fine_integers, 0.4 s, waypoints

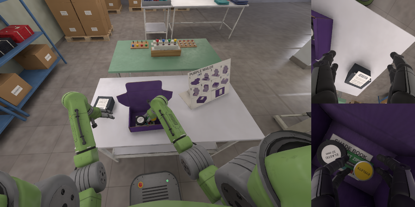R 528 -33 48, 28 15 -95, 49 -87 0, 65, tips 18 -41 146, 18 41 147, -18 40 147, -18 -41 147. L 479 289 146, 17 -1 -99, -35 93 -7, 126, tips 18 74 147, 18 -74 147, -18 -74 147, -18 74 147. Base. Head -7 53. Camera 106 -9 767, 60 -7 -80, -12 -99 0
52769,-3347,4793,-29251,-7728,-4748,6518,1837,-4065,14641,1842,4053,14675,-1843,3994,14677,-1842,-4104,14681,47855,28883,14599,-5381,29294,-668,12610,1804,7368,14653,1843,-7409,14667,-1842,-7401,14670,-1842,7366,14686,0,0,0,-1234,9262

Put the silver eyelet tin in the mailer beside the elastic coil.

52756,-3271,6477,-29262,-7726,-4769,6458,1837,-4075,14612,1842,3994,14663,-1842,3982,14677,-1842,-4239,14702,47861,28883,14595,-5383,29296,-680,12596,1807,7362,14656,1842,-7343,14662,-1842,-7353,14668,-1842,7359,14692,-5,1,3,-1234,9262
